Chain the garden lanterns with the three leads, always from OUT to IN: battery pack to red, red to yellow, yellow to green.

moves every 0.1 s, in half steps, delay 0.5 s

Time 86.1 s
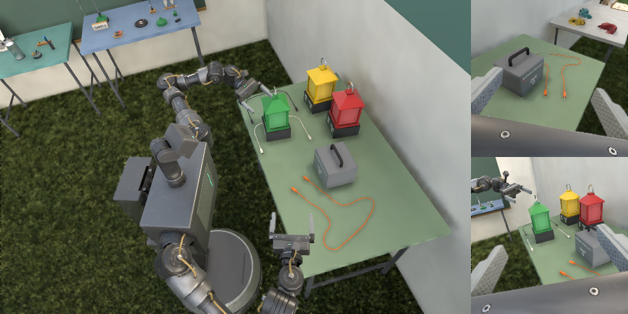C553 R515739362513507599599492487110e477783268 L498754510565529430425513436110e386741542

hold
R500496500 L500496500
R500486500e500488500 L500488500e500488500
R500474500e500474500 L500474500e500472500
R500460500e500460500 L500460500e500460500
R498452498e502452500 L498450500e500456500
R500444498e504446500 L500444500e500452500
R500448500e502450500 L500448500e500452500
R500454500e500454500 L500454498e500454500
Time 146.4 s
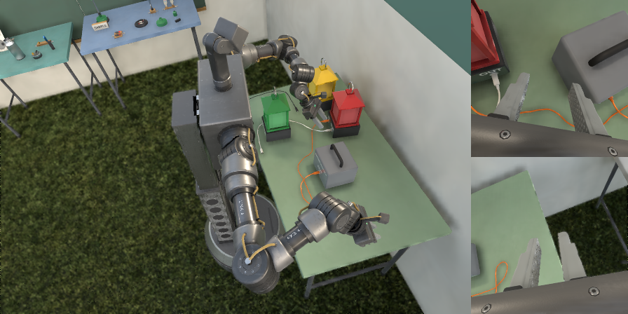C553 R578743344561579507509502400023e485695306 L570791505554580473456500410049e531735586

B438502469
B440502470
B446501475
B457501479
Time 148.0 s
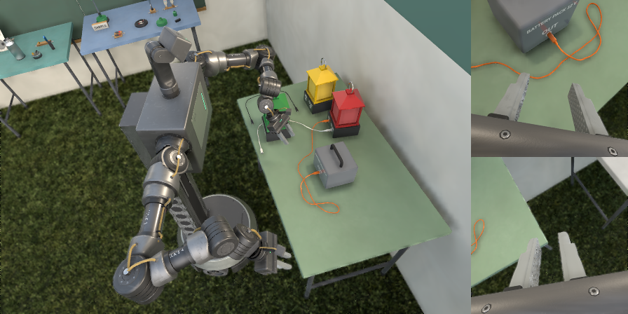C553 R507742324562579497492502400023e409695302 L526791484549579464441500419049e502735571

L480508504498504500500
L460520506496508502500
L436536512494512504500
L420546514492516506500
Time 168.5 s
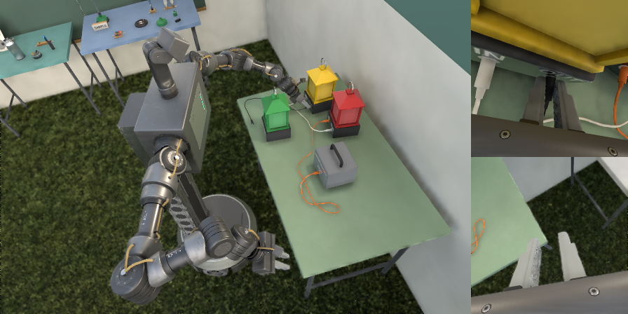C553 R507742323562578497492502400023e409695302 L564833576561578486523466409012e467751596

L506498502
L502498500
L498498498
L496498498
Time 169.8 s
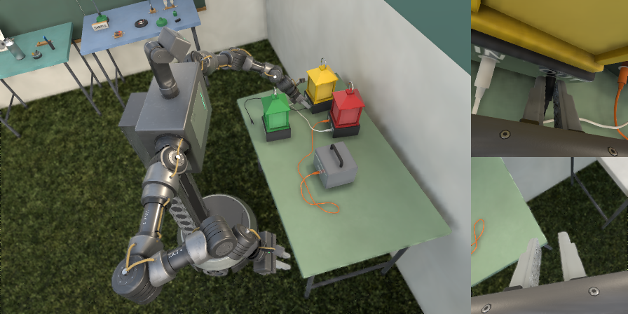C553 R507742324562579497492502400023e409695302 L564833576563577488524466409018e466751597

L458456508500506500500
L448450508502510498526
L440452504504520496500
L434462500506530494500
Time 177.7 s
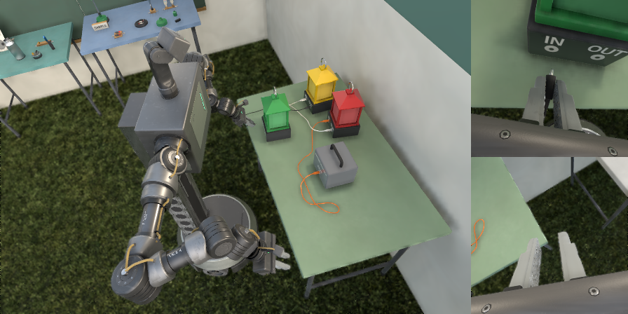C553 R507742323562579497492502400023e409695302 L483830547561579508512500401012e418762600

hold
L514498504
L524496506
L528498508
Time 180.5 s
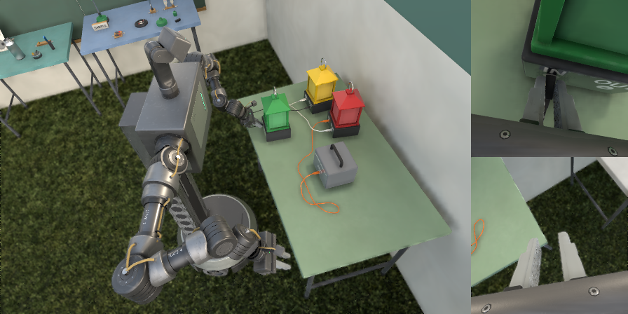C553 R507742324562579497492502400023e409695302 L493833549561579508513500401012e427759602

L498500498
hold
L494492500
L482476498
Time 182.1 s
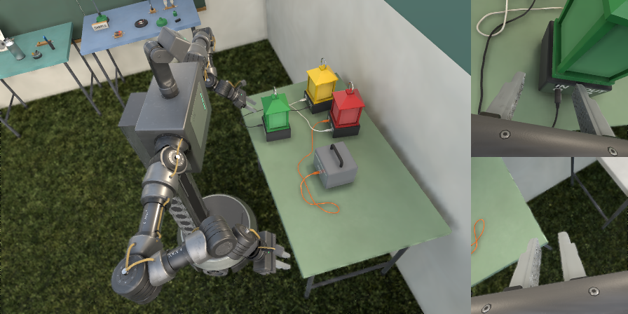C553 R507742324562579497492502400023e409695302 L488804563577562487497483401066e429721619

hold
hold
L500502500
hold
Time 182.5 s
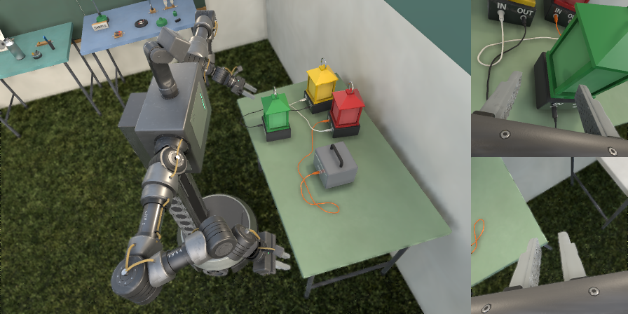C553 R507742324562579497492502400023e409695302 L489791572583550475486476404066e435705621

hold
hold
hold
hold
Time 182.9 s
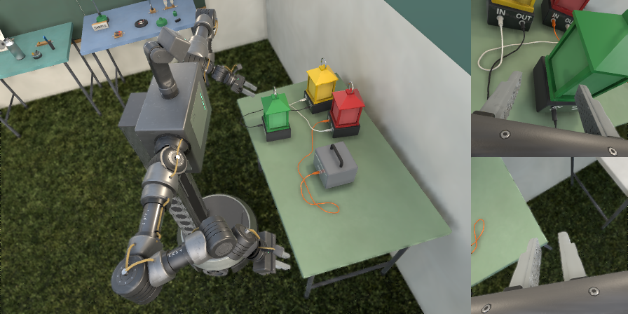C553 R507742323562579497492502400023e409695302 L489791572583550475486476404066e435705621

hold
hold
hold
hold
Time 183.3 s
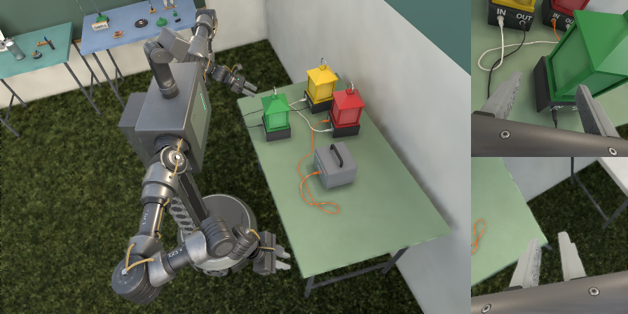C553 R507742324562579497492502400023e409695302 L489791572583550475486476404066e434705621

hold
hold
hold
hold
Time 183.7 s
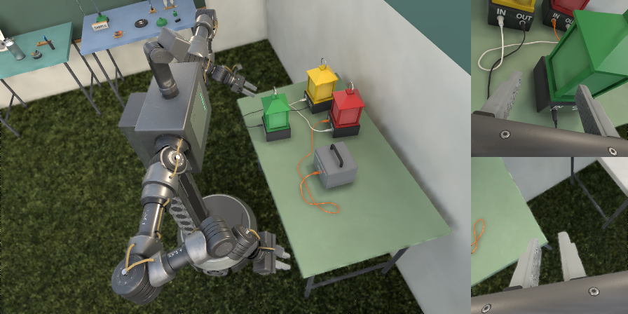C553 R507742324562579497492502400023e409695302 L489791572583550475486476404066e434705621

done
